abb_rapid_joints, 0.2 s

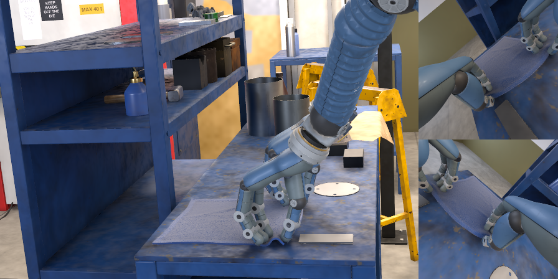R joints 127 -10 -18 108 126 -31 -129, 713 -306 27, 1 0 -100, 98 20 1, 24, tips 26 49 198, 37 98 200, 7 100 199, -22 99 194. L joints 115 3 42 95 63 38 -80, 722 -47 27, 1 0 -100, -98 22 -1, 23, tips 26 -51 198, 37 -99 200, 7 -100 199, -22 -99 194. Torso joints 326. Camera 479 1440 600, 24 -94 -22, -97 -23 -8
T_ROB_R: MoveAbsJ [127.2,-10.4,-18.2,108.1,126.0,-31.5,-128.6], vmax, fine, tool0;
T_ROB_R: g_MoveTo 23.6;
T_ROB_R: Set_thumb [26.1,49.5,198.2];
T_ROB_R: Set_index [36.8,98.3,199.8];
T_ROB_R: Set_middle [7.2,99.6,199.3];
T_ROB_R: Set_ring [-21.8,99.3,193.8];
T_ROB_L: MoveAbsJ [115.0,3.3,42.3,95.4,62.6,37.6,-79.6], vmax, fine, tool0;
T_ROB_L: g_MoveTo 22.6;
T_ROB_L: Set_thumb [26.2,-50.6,197.9];
T_ROB_L: Set_index [36.6,-98.8,199.6];
T_ROB_L: Set_middle [6.8,-99.5,199.4];
T_ROB_L: Set_ring [-21.7,-99.2,193.7];
Set_torso [326.2];

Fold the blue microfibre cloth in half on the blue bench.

T_ROB_R: MoveAbsJ [127.2,-10.6,-18.0,108.9,126.1,-31.5,-128.9], vmax, fine, tool0;
T_ROB_R: g_MoveTo 14.9;
T_ROB_R: Set_thumb [26.1,54.5,198.2];
T_ROB_R: Set_index [36.8,93.3,199.8];
T_ROB_R: Set_middle [7.2,95.6,199.4];
T_ROB_R: Set_ring [-21.8,94.3,193.8];
T_ROB_L: MoveAbsJ [114.9,3.0,42.3,95.9,63.0,37.8,-79.5], vmax, fine, tool0;
T_ROB_L: g_MoveTo 14.9;
T_ROB_L: Set_thumb [26.2,-54.0,198.3];
T_ROB_L: Set_index [36.6,-93.8,199.6];
T_ROB_L: Set_middle [6.8,-94.5,199.4];
T_ROB_L: Set_ring [-21.7,-94.2,193.7];
